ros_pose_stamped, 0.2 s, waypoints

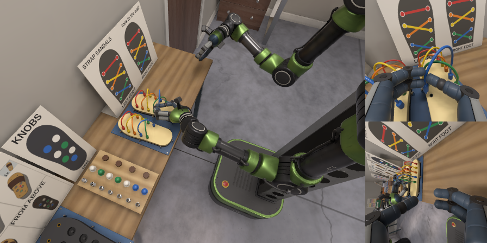R 536 -173 954, 45 69 -57, 10 -67 -74, 27, tips 0 -22 129, 12 22 131, -12 22 130. L 608 110 905, 95 -17 -25, -24 -93 -28, 0, tips 0 8 130, 12 -9 132, -12 -9 131. Base. Camera 359 503 1586, 16 -46 -87, -93 -37 3
right_pose: {position: {x: 0.5364, y: -0.1729, z: 0.9543}, orientation: {x: -0.883, y: 0.048, z: -0.231, w: 0.405}}
right_gripper: {position: 0.0270}
right_thumb: {thumb_x: 0.0000, thumb_y: -0.0225, thumb_z: 0.1294}
right_index: {index_x: 0.0115, index_y: 0.0216, index_z: 0.1308}
right_middle: {middle_x: -0.0115, middle_y: 0.0217, middle_z: 0.1304}
left_pose: {position: {x: 0.6081, y: 0.1104, z: 0.9045}, orientation: {x: -0.769, y: 0.184, z: -0.611, w: 0.038}}
left_gripper: {position: 0.0000}
left_thumb: {thumb_x: 0.0000, thumb_y: 0.0078, thumb_z: 0.1304}
left_index: {index_x: 0.0115, index_y: -0.0093, index_z: 0.1315}
left_middle: {middle_x: -0.0115, middle_y: -0.0094, middle_z: 0.1307}
base: {forward: 0.0000, left: 0.0000, turn_left: 0.000}

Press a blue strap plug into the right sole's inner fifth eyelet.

right_pose: {position: {x: 0.5363, y: -0.1729, z: 0.9543}, orientation: {x: -0.883, y: 0.048, z: -0.231, w: 0.405}}
right_gripper: {position: 0.0273}
right_thumb: {thumb_x: 0.0000, thumb_y: -0.0229, thumb_z: 0.1296}
right_index: {index_x: 0.0115, index_y: 0.0217, index_z: 0.1307}
right_middle: {middle_x: -0.0115, middle_y: 0.0218, middle_z: 0.1303}
left_pose: {position: {x: 0.6080, y: 0.1096, z: 0.8985}, orientation: {x: -0.749, y: 0.165, z: -0.641, w: -0.014}}
left_thumb: {thumb_x: 0.0000, thumb_y: 0.0032, thumb_z: 0.1278}
left_index: {index_x: 0.0115, index_y: -0.0054, index_z: 0.1295}
left_middle: {middle_x: -0.0115, middle_y: -0.0069, middle_z: 0.1297}
base: {forward: -0.0001, left: -0.0001, turn_left: 0.000}
